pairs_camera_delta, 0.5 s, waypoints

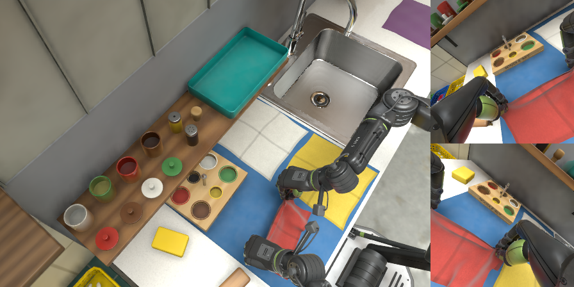R 214 161 1021, -4 55 83, -88 -42 23, 0, tips 15 36 125, 21 48 125, 5 47 125, -13 47 122, -28 49 110. L 126 303 941, 5 40 91, 88 42 -23, 0, tips 14 -41 124, 19 -52 126, 3 -51 125, -13 -47 121, -28 -49 109. Base. Camera 1038, 0 -48 -88

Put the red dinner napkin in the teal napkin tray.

R: position x=-38 y=+1 z=+44 rotation rx=+0.0 ry=-0.3 rz=+0.1 thumb thumb_x=+3 thumb_y=+22 thumb_z=-8 index index_x=-1 index_y=-12 index_z=-5 middle middle_x=+0 middle_y=-5 middle_z=-3 ring ring_x=+0 ring_y=+0 ring_z=+0 little little_x=+0 little_y=+0 little_z=+0 | L: position x=-38 y=+1 z=+44 rotation rx=+0.0 ry=-0.3 rz=+0.2 thumb thumb_x=+3 thumb_y=-20 thumb_z=-8 index index_x=+0 index_y=+14 index_z=-6 middle middle_x=+1 middle_y=+5 middle_z=-3 ring ring_x=+0 ring_y=+0 ring_z=+0 little little_x=+0 little_y=+0 little_z=+0 | base forward=+0 left=+0 turn_left=+0.0
